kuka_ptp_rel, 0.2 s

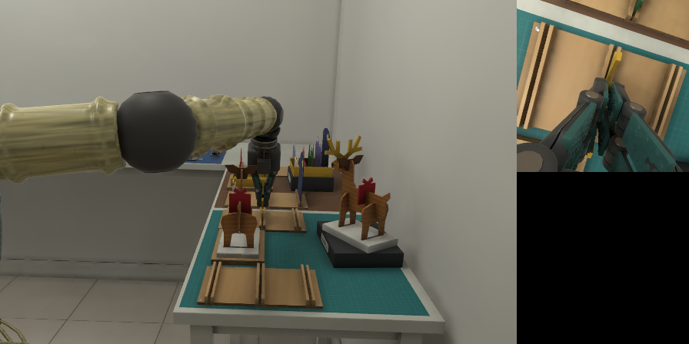R joints 96 -14 85 71 101 72 -15, 637 469 67, -4 24 -97, 99 15 0, 3. Torso joints 533. Camera 803 -642 428, -16 95 -25, 99 17 3

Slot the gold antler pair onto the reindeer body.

PTP_REL {A1 1.18, A2 0.10, A3 0.96, A4 0.03, A5 0.76, A6 0.98, A7 0.29}
GRIP(0.0)
